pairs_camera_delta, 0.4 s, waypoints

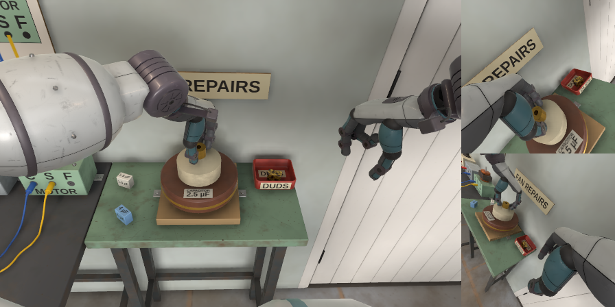R 263 11 639, -4 75 66, -51 -58 64, 35, tips 21 20 154, 21 96 155, 9 54 92. L -75 -11 737, -4 76 65, -31 61 -73, 39, tips 22 -28 153, 33 -87 154, 9 -88 154. Base. Camera 1432, 4 -76 -65

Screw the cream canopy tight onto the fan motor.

R: position x=+1 y=+0 z=+0 rotation rx=+0.2 ry=-0.2 rz=-0.1 grip=-1 thumb thumb_x=+0 thumb_y=+0 thumb_z=+0 index index_x=+0 index_y=+2 index_z=+0 middle middle_x=+0 middle_y=+0 middle_z=-1 | L: position x=+0 y=-1 z=+2 rotation rx=+1.8 ry=-26.6 rz=-22.5 grip=+1 thumb thumb_x=+0 thumb_y=+0 thumb_z=+0 index index_x=+0 index_y=+0 index_z=+0 middle middle_x=+0 middle_y=+0 middle_z=+0 | base forward=+0 left=+0 turn_left=+0.0
